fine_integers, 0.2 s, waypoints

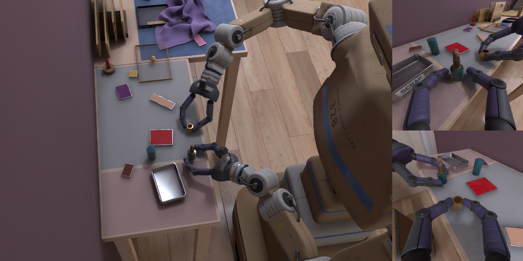R 452 -210 19, 48 75 -45, 84 -54 0, 14, tips 0 -16 146, 0 15 147. L 457 -110 18, 69 -64 -34, -68 -73 0, 35, tips 0 26 146, 0 -25 147. Base. Camera 565 471 1103, -10 -52 -85, -99 15 3
45161,-21044,1909,-20383,-11128,-12521,1442,0,-1582,14600,0,1520,14662,45749,-10986,1840,21214,-8383,14826,3484,0,2602,14618,0,-2542,14684,0,0,0

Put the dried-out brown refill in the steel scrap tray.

45159,-21019,1839,-20410,-11131,-12489,0,0,-459,14180,0,-169,13963,45656,-11019,3193,21201,-8381,14832,3554,0,2595,14615,0,-2609,14678,13,-3,1
